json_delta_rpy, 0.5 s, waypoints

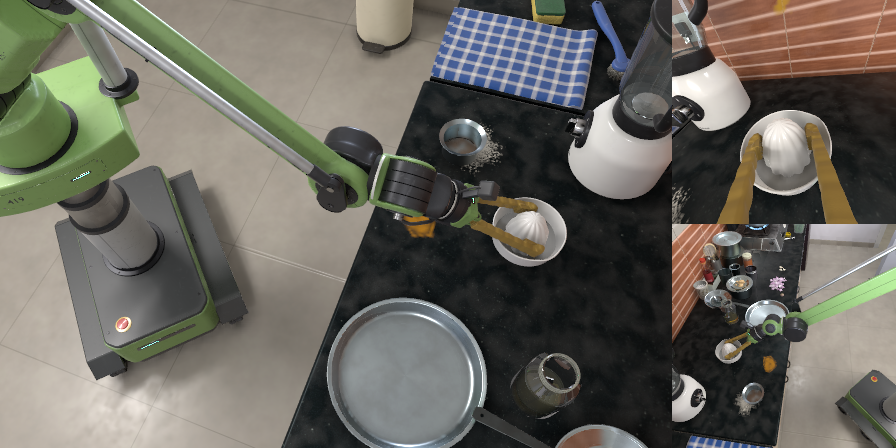R 726 786 919, 38 76 -53, 90 -44 0, 63. Camera 1018 339 1768, -46 16 -87, 41 91 -6

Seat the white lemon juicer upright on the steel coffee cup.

{"arm": {"position": {"x": -117.0, "y": 9.5, "z": 50.0}, "rotation": {"roll": -0.2, "pitch": 0.0, "yaw": 6.6}, "grip": 0.56}}
